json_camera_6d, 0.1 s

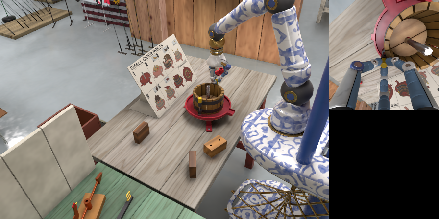R 254 -146 1368, 10 78 62, -99 4 11, 10, tips 0 -14 146, 11 6 146, -12 6 146. Base. Camera 914, -8 -78 -62
{"arm": {"position": [0.254, -0.146, 1.368], "rotation": [-0.061, 0.630, -0.774, -0.993, 0.040, 0.111], "gripper": 0.010, "thumb": [0.000, -0.014, 0.146], "index": [0.011, 0.006, 0.146], "middle": [-0.012, 0.006, 0.146]}, "base": [0.000, 0.000, 0.000]}

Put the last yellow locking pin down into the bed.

{"arm": {"position": [0.254, -0.147, 1.367], "rotation": [-0.061, 0.630, -0.774, -0.993, 0.040, 0.111], "gripper": 0.000, "thumb": [0.000, -0.004, 0.141], "index": [0.000, 0.000, 0.140], "middle": [-0.001, -0.001, 0.140]}, "base": [0.000, 0.000, 0.000]}
